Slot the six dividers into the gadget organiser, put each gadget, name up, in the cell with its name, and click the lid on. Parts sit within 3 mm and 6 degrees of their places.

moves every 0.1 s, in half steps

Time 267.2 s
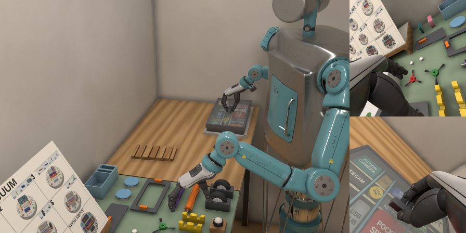C526 R563705702496600502404495529008t515537624i523560625m506560625e654647668 L507690500500600500598500521096t515512623i521394624m504394625e597668488

R502518499
R500524500
hold
hold
R501514502
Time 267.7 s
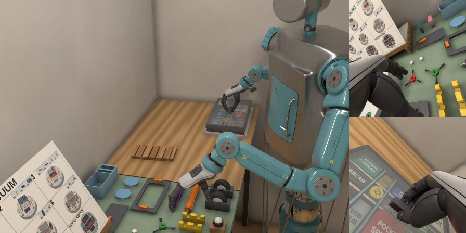C526 R563705702496600502404495529008t515537624i523559625m506560625e654648668 L507690499500600500598500521096t515512623i521394624m504394625e597668488

R501506502
R500500500
R500494500
hold
R500494500
hold
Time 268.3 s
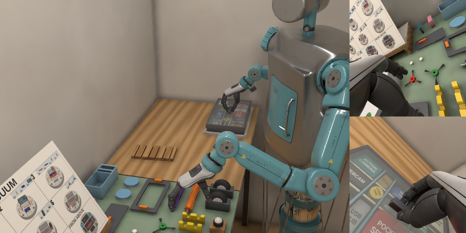C526 R563705702496600501404496529008t515536624i523560625m506560625e654647668 L507690500500600500598500521096t515512623i521394624m504394625e597668488

hold
R500496500t501513496i499494498m500494498
Rt500501500i500499500m500499500
Rt500499500i500501500m500501500
Rt500499500i500502500m500502500
Rt500499499i500502499m500502499
Rt500498500i500503500m500503500
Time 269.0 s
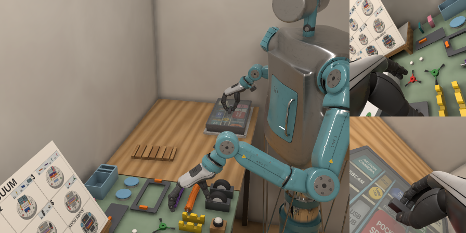C526 R563705702496600501404496529014t515533625i524562625m507562625e654647668 L507690500500600500598500521096t515512623i521394624m504394625e597668488

Rt500491499i500508500m500508500
Rt500486500i500513500m500513500
Rt500483500i500516500m500516500
Rt500483500i500516500m500516500
Ri500510500m500509500
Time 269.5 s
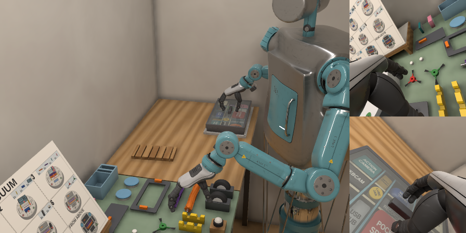C526 R563705702496600501404496529054t515513625i524582625m507582626e654647668 L507690500500600500598500521096t515512623i521394624m504394625e597668488

hold
Ri500501500
hold
R500488500
R500464500
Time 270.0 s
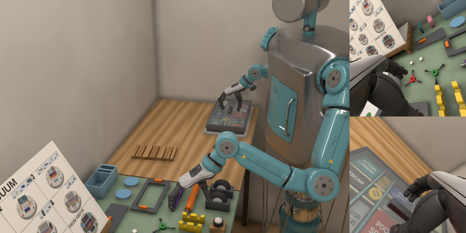C526 R563703702496600501404496529060t515509624i524585625m507584625e654647669 L507690500500600500598500521096t515512623i521394624m504394625e597668488

R500442500
R500430500
R500420500e507472516
R500410500e500490509
R500408500e490514502
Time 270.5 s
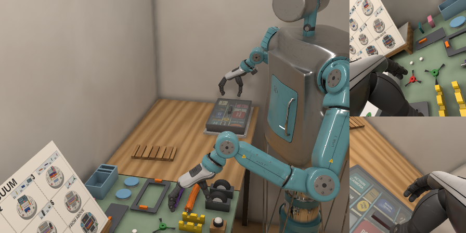C526 R563685702496600502404496529060t515509624i524585625m507584625e656641672 L507690500500600500598500521096t515512623i521394624m504394625e597668488

R500414500e480526505
R500438500e481522506
R500470500e490508507
Re497502503
hold
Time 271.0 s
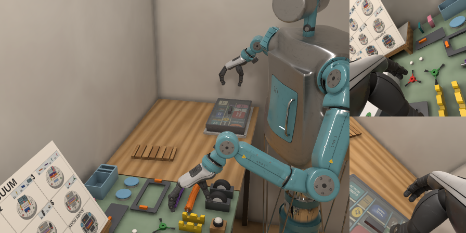C526 R564671702496600501404496529060t515509624i524585625m507584625e653645673 L507690500500600500598500521096t515512623i521394624m504394625e597668488

hold
hold
hold
hold
hold
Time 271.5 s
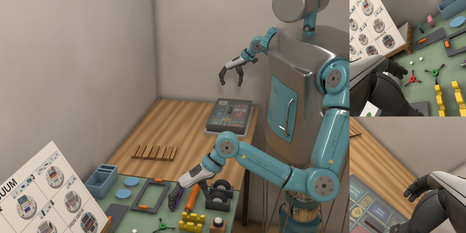C526 R563671702496600501404496529060t515509624i524585625m507584625e653645673 L507690500500600500598500521096t515512623i521394624m504394625e597668488

hold
hold
hold
hold
hold
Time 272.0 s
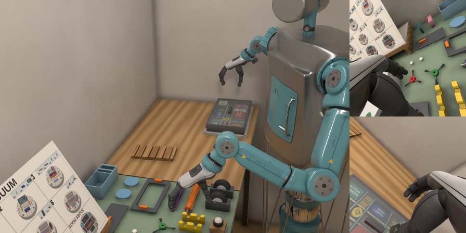C526 R563671702496600501404496529060t515509624i524585625m507584625e653645673 L507690500500600500598500521096t515512623i521394624m504394625e597668488

done
